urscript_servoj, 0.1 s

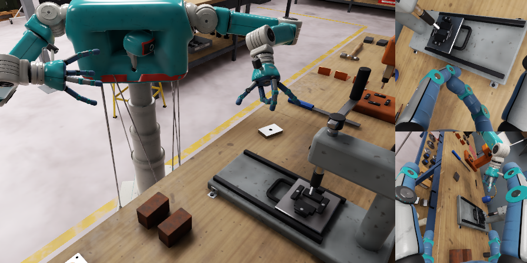R joints 46 36 -22 102 120 -77 28, 393 -65 282, -32 91 -27, 91 37 19, 126, tips 0 -73 123, 72 0 123, 0 72 123, -72 0 123. L joints 7 83 0 129 -126 67 -29, 458 434 206, 72 4 -69, 20 -97 15, 126, tips 0 98 105, 9 0 124, 0 -97 107, 13 0 100. Torso joints 479. Camera 1166 175 635, -81 6 -58, 7 100 0
servoj([0.8034, 0.6323, -0.3904, 1.7818, 2.1020, -1.3430, 0.4916]) # right
rq_move(0) # right
set_thumb([0.000, -0.073, 0.123]) # right
set_index([0.072, 0.000, 0.123]) # right
set_middle([0.000, 0.072, 0.123]) # right
set_ring([-0.072, 0.000, 0.123]) # right
servoj([0.1248, 1.4417, -0.0033, 2.2498, -2.1935, 1.1634, -0.5058]) # left
rq_move(0) # left
set_thumb([0.000, 0.098, 0.105]) # left
set_index([0.009, 0.000, 0.124]) # left
set_middle([0.000, -0.097, 0.107]) # left
set_ring([0.013, 0.000, 0.100]) # left
set_torso([0.479])

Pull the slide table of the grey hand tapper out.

servoj([0.8048, 0.6319, -0.3896, 1.7798, 2.1039, -1.3448, 0.4910]) # right
servoj([0.3917, 1.3066, -0.2262, 2.1727, -2.2906, 1.3790, -0.4116]) # left
set_index([0.007, 0.000, 0.123]) # left
set_middle([0.000, -0.098, 0.106]) # left
set_ring([0.014, 0.000, 0.099]) # left
